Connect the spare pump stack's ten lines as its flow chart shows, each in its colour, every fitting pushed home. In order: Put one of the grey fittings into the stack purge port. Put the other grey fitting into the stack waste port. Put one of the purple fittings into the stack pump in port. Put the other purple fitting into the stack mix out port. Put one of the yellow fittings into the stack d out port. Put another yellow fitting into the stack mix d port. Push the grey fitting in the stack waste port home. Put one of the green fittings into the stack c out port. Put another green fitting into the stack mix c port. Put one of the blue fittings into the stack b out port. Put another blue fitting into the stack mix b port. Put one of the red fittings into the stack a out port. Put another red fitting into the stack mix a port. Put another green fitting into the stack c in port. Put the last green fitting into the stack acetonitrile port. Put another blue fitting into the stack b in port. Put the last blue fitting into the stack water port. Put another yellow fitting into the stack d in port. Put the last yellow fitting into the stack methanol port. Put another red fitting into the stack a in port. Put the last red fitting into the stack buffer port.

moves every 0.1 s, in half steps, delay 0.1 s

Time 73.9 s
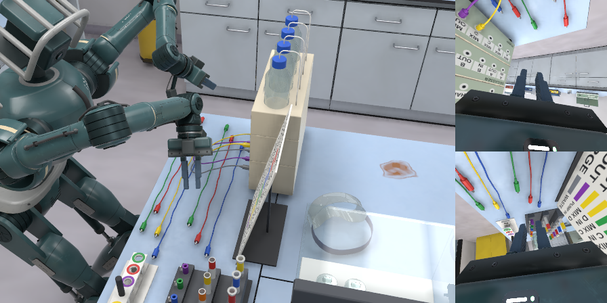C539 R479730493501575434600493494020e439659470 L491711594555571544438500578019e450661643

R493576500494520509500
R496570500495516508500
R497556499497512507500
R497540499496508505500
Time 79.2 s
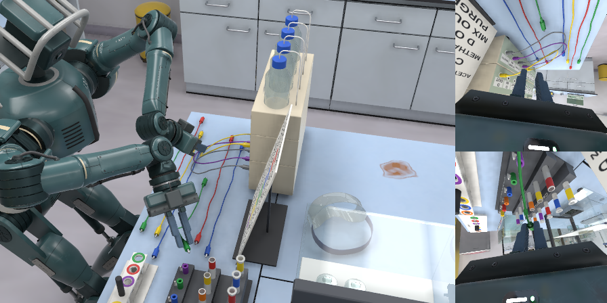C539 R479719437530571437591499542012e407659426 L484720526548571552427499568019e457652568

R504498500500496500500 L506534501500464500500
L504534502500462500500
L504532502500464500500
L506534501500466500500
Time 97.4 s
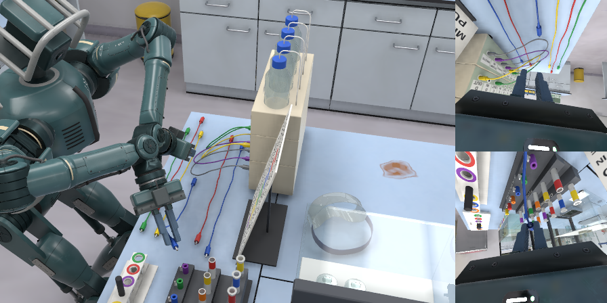C539 R472718438532571437589500545012e401659424 L475725528535571561413500550019e456655564

L493534504500464500500
L494536506499468498500
L495544508499474498500
L498552508500480500500
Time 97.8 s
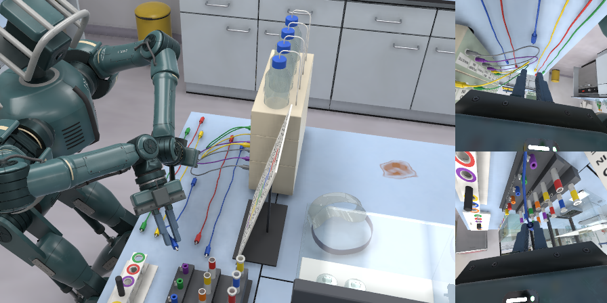C539 R472718438532571437589500545012e401659424 L474733529518571568403500525019e458662560

L500558512498488501500
L501558513
L502548511500500500500
L503534508
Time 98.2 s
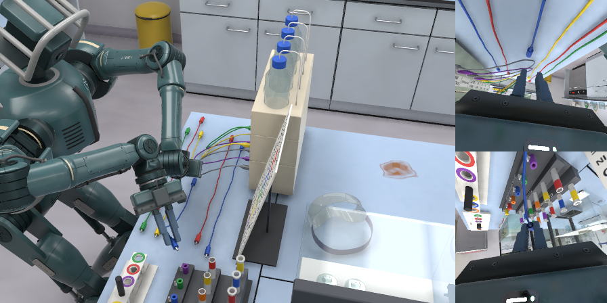C539 R472718438532571437589500545012e401659424 L474746531513571569402500518019e462669559

L500518504500500500500
hold
L500500500
hold
L502502499
L509514499500502500500
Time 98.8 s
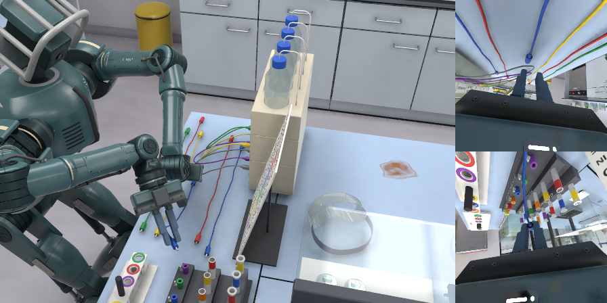C539 R472718438532571437589500545012e401659424 L474749532513571570402500518019e462672559

L515526497500506500500
L513532499
L507530500500504500500
L503526501
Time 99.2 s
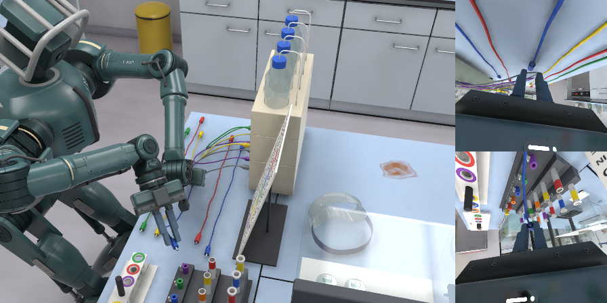C539 R472718438532571437589500545012e401659424 L477754532514571569402500520019e463675558

L502520499
hold
hold
L500506500498500501497
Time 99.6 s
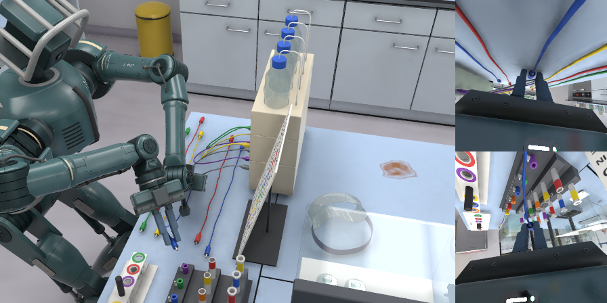C539 R472718438532571437589500545012e401659424 L477757532515571569402500521019e463678557

hold
L500506500498500501481
hold
hold
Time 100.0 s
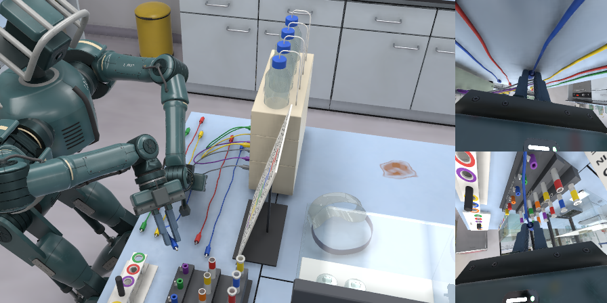C539 R472718438532571437589500545012e401659424 L477757532515571569402500521013e463678557

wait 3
R501500502502494499500 L496498493
R502498503505488497500 L496488486
R498494504509482492500e466522472 L495470482
R494492506511478491500e455536463 L496456483
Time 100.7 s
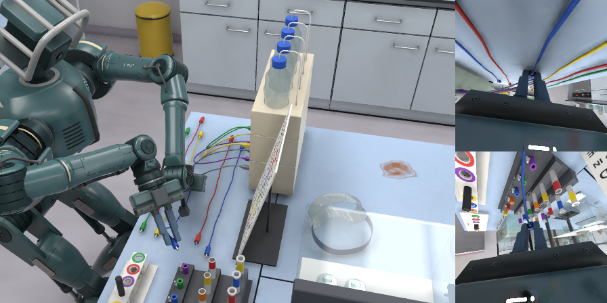C539 R472718439535572440587498549012e399659422 L477757530515571569402500521012e463678556

R492492510512476490500e450538466 L497448488499504498500
R494492516512476490500 L498444494498510497500
R496490519511476491500 L500440500495516496500
R500490522509480492500 L499442503492522495500
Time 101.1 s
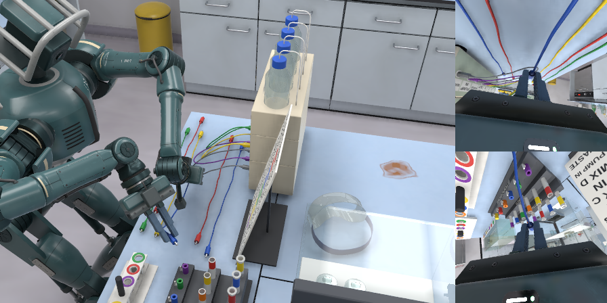C539 R471716441550573454577486562012e389667415 L476746527518572567403501525012e461671557

R503492524507482493500 L499446503492528495500
R505494526508484495500 L500448504491532494500
R506494527508486495500 L500446507488534493500
R504494528508486495500 L499446506488534493500
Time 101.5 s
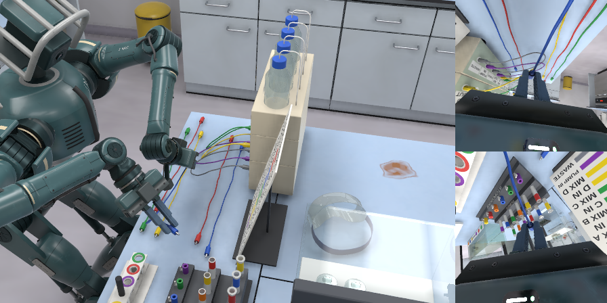C539 R471714446560573467566478572012e384670413 L476733528534575557411507544012e459659565

R504494528507486496500 L499448506490534495500
R507494529506486494500 L499450506491534494500
R509494540506486494500 L504456514491532494500
R512494552507488496500 L510464527491530494500
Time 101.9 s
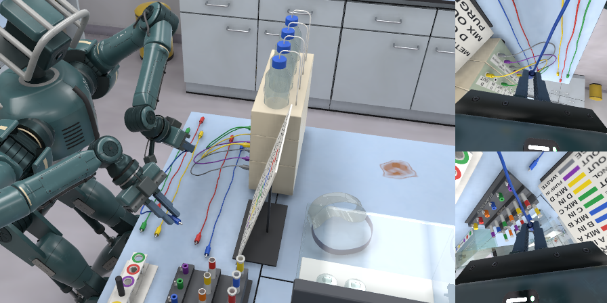C539 R472713453566572477557472577012e383671412 L476722530551577539426516565012e457648576

R517494567505490497500e541468519 L517476541490526495500
R521496584505490497500e558456531 L524486556492524495500
R523496595505492497500e570454543 L531494566495522496500
R524496601503494498500 L533500569493520497500
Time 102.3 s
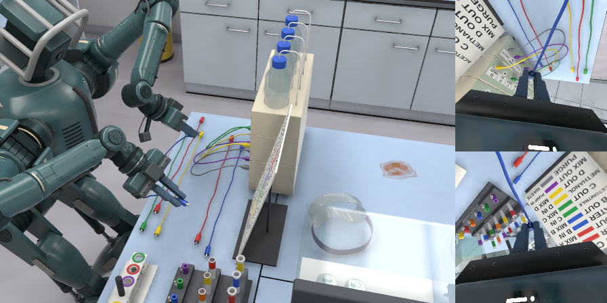C539 R476711467570570486550467580012e391665416 L479716538561576522442524578012e457644595

R527496604503492498500 L533502574493520497500
R526496607503492498500 L534502575494520494500
R525496605505492497500e575470573 L534502575494520494500e474534622
R527498604505494497500e568474575 L533502574493520497500
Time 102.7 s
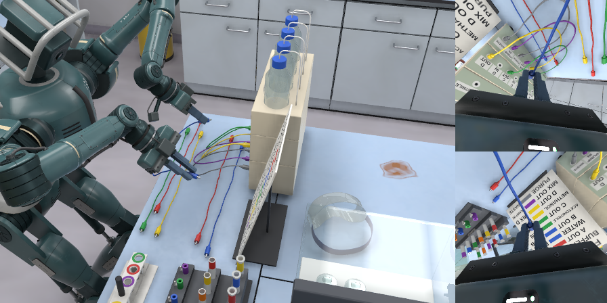C539 R481710490571569491545464582012e409657429 L487716554566575508456530585012e455648621

R527496604502494496500e564480580 L533500574493520497500
R526496607502492496500e559488581 L534502575495520496500
R525496603505492497500e552492578 L533500574494520494500e443596611
R527496604505492497500 L531500575494520494500e438610599
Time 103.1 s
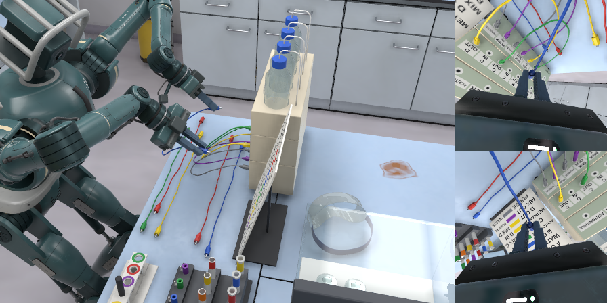C539 R487710513573568496540461583012e424652447 L495716571568573493471535589012e446661648

R525496605503492498500 L533502577495518496500e433612584
R524496604503494498500 L534502575495518496500
R525496603505494497500 L534502575495520496500
R525496603504492495500 L532502572495520496500
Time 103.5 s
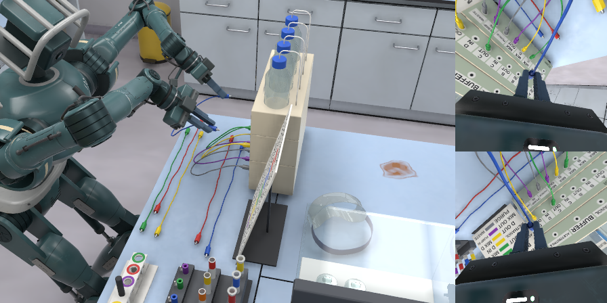C539 R493709537574567502536458584012e433652466 L502716587568570479486541590012e431684666

R527498597502492496500 L531506566495520496500
R530500588503492498500 L532512558495520496500
R533506567505492497500 L534524535495518496500
R539512546505492497500 L536534515495516496500
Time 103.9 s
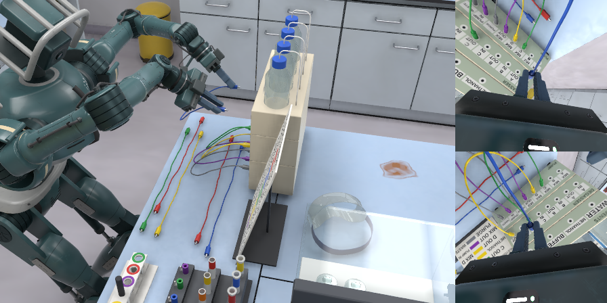C539 R499709558576565507530455584012e439656483 L509717602566567465501545589012e419697671

R543518527502492496500 L536546496496516498500
R545522514502492496500 L536554482496514498500
R542522506505494497500 L534556476496512498500
R540520503503494498500 L533552477496512498500
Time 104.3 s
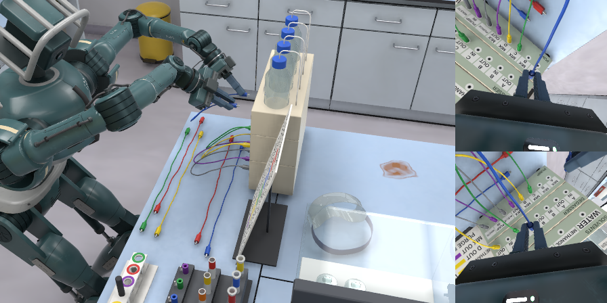C539 R508712566577563514524453585012e442662489 L517727602563564455513549586012e422695671

R530516502503494498500 L524540482498508497500
R523512502 L516528488499506498500
R512504500 L507512493
L503504498
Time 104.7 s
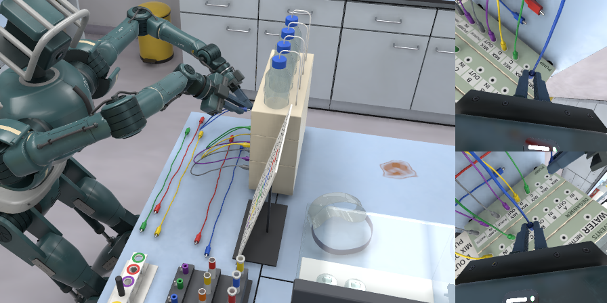C539 R515716566577561518520450584012e444667489 L523736598561561450519550584012e428692668

hold
hold
R500500500
hold
R505506504 L501504494
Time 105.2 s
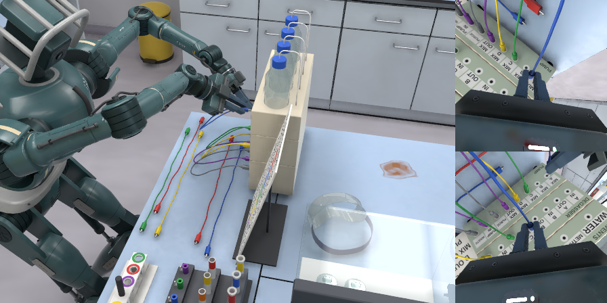C539 R516716566577561518520450584012e444667489 L524737598560562449520550584012e429692668

R513516513 L505514482499502498500e517502494
R522524519 L510522472
R526526522499500498500 L514524470
R522522516 L513518472
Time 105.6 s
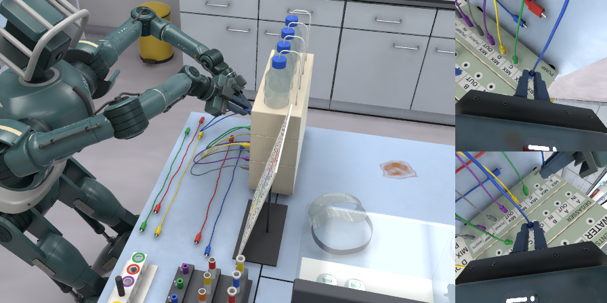C539 R519719569577562518521450584012e445670493 L525739594560561449521550584012e432691666

R519510507 L514510484e521500489
R519502500 L515502493e515508493
R518500495 L517500496e515500490
R518500495 L518500495e519494488
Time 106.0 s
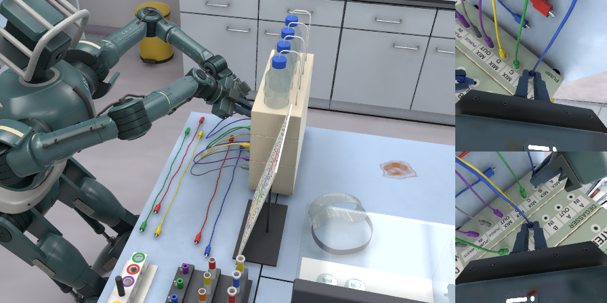C539 R523722571577561517520450584012e445674497 L528742590560561449521550584012e437691664

R520500494 L521498496e519494488
R523498492 L521498496e515496490
R520498494 Le510500494
L512498497
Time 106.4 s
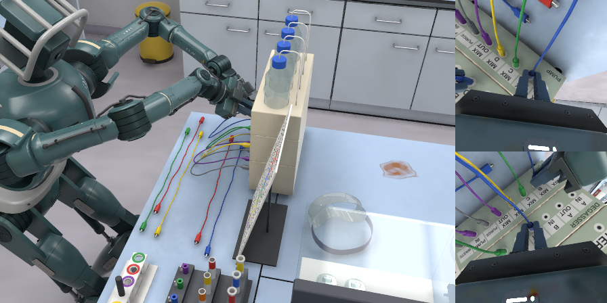C539 R525722570576562518520451585012e445675497 L531742589560562449520550584012e440690662

hold
hold
R522498493 L518498495
R526498493 L525496494
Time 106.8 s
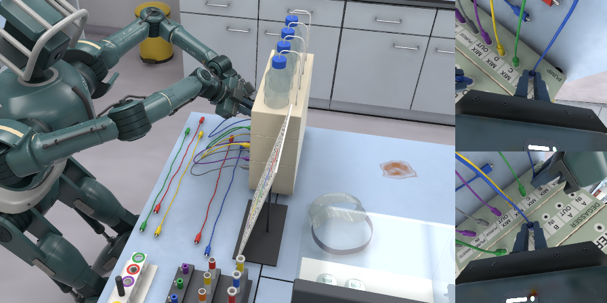C539 R525722570576562518520451585012e446675497 L531742589560562449520550584012e440690662

R531498492 L532496494
R529498493 L536496493
R529498493 L536496493
hold
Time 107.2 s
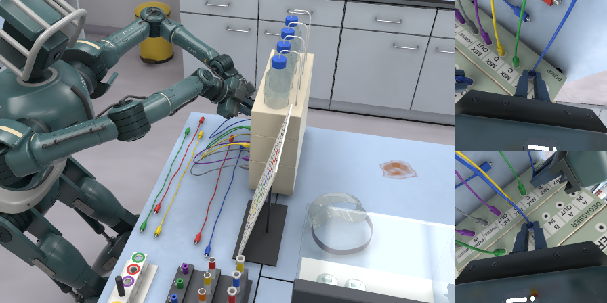C539 R526722570576563518521451585012e446676498 L531742589558564449520550584012e441690661

hold
R517498496 L519496497
R507498500501502494510 L508498497497498492510
R504500500502500496508 L503498498497498492507
R500502500501500497500 L502498499
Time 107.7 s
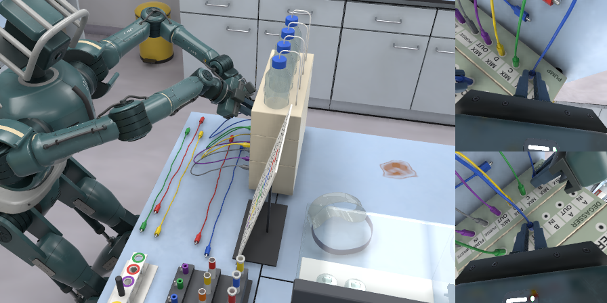C539 R527722570577562517520451585015e446675497 L531742589559563448520550584014e441690662

R496498500 L496500500
R494496502 L497498502
R487492499 L491492508
R478484495 L484482515
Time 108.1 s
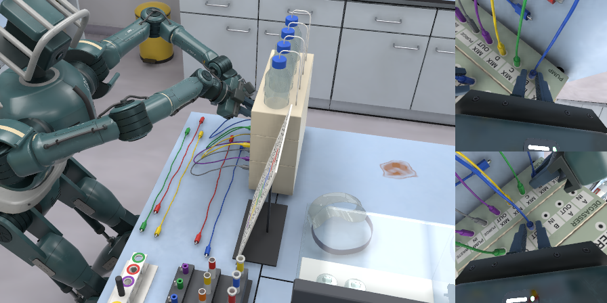C539 R526722570577561518520450585020e446675497 L531742589560561448521550584019e440690662

R467474493500502500500 L472470523500498500500
R457468489499506503500 L463458528503496501500
R449466487498512504500 L459444533506492501500
R446468487497518507500 L456434535507488503500
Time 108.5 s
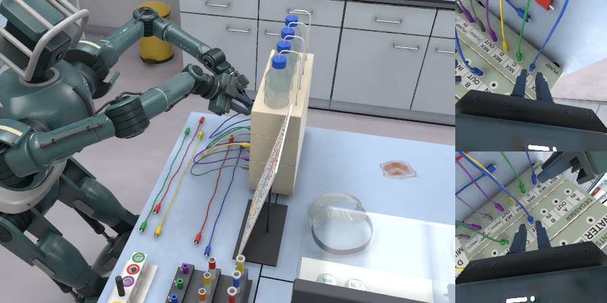C539 R519717568577561516522451584020e444669493 L525736594561561450519550585019e432692666

R447472484494526509500 L453428535508484502500
R448476481492530510500 L454426532511482502500
R452482469493534512500 L460436526512480504500
R460490452495534510500 L465452515512478504500
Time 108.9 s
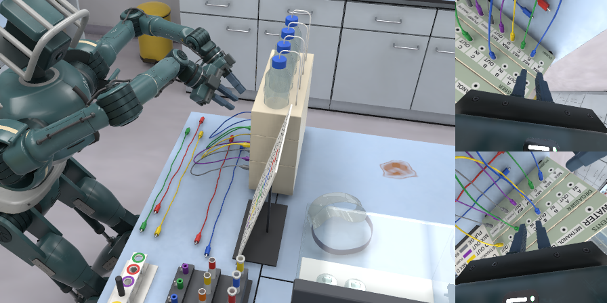C539 R507710565575566500539456580020e441661495 L515720601565565461509544589019e422695671

R469502430493534512500 L471472502514476503500
R475510414493534512500 L476488492514476503500
R479516401493536512500e496486464 L477496486515476505500
R482516398493536512500 L477498486515476505500
